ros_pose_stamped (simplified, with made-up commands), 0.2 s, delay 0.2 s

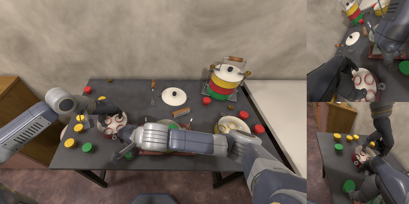R 327 108 876, -11 13 -99, 76 65 0, 34, tips 15 13 124, 15 81 125, 6 44 74, -10 40 66, -21 39 60. L 440 180 892, -1 0 -100, -64 77 0, 35, tips 15 -12 124, 15 -81 125, 6 -44 74, -10 -40 66, -22 -40 59. Base. Head 0 50. Camera 110 1 1415, 64 0 -77, 0 -100 0
right_pose: {position: {x: 0.3274, y: 0.1082, z: 0.8764}, orientation: {x: -0.419, y: -0.904, z: -0.035, w: 0.076}}
right_gripper: {position: 0.0343}
right_thumb: {thumb_x: 0.0151, thumb_y: 0.0127, thumb_z: 0.1243}
right_index: {index_x: 0.0152, index_y: 0.0806, index_z: 0.1254}
right_middle: {middle_x: 0.0061, middle_y: 0.0435, middle_z: 0.0739}
right_ring: {ring_x: -0.0099, ring_y: 0.0403, ring_z: 0.0659}
right_little: {little_x: -0.0215, little_y: 0.0391, little_z: 0.0595}
left_pose: {position: {x: 0.4402, y: 0.1797, z: 0.8916}, orientation: {x: 0.341, y: -0.940, z: 0.000, w: 0.004}}
left_gripper: {position: 0.0350}
left_thumb: {thumb_x: 0.0145, thumb_y: -0.0121, thumb_z: 0.1243}
left_index: {index_x: 0.0147, index_y: -0.0806, index_z: 0.1254}
left_middle: {middle_x: 0.0061, middle_y: -0.0435, middle_z: 0.0742}
left_ring: {ring_x: -0.0099, ring_y: -0.0400, ring_z: 0.0660}
left_little: {little_x: -0.0217, little_y: -0.0395, little_z: 0.0591}
base: {forward: 0.0000, left: 0.0000, turn_left: 0.000}
head: {pan: 0.002, tilt: 0.871}

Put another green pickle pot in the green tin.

right_pose: {position: {x: 0.3273, y: 0.1080, z: 0.8460}, orientation: {x: -0.419, y: -0.904, z: -0.036, w: 0.076}}
right_gripper: {position: 0.0341}
right_thumb: {thumb_x: 0.0152, thumb_y: 0.0127, thumb_z: 0.1243}
right_index: {index_x: 0.0153, index_y: 0.0808, index_z: 0.1254}
right_middle: {middle_x: 0.0061, middle_y: 0.0435, middle_z: 0.0740}
right_ring: {ring_x: -0.0099, ring_y: 0.0404, ring_z: 0.0660}
right_little: {little_x: -0.0213, little_y: 0.0390, little_z: 0.0595}
left_pose: {position: {x: 0.4402, y: 0.1797, z: 0.8914}, orientation: {x: 0.341, y: -0.940, z: 0.000, w: 0.004}}
left_gripper: {position: 0.0351}
left_thumb: {thumb_x: 0.0146, thumb_y: -0.0113, thumb_z: 0.1243}
left_index: {index_x: 0.0148, index_y: -0.0812, index_z: 0.1254}
left_middle: {middle_x: 0.0061, middle_y: -0.0435, middle_z: 0.0743}
left_ring: {ring_x: -0.0099, ring_y: -0.0399, ring_z: 0.0660}
left_little: {little_x: -0.0218, little_y: -0.0396, little_z: 0.0586}
base: {forward: -0.0002, left: -0.0001, turn_left: 0.000}
head: {pan: 0.001, tilt: 0.871}
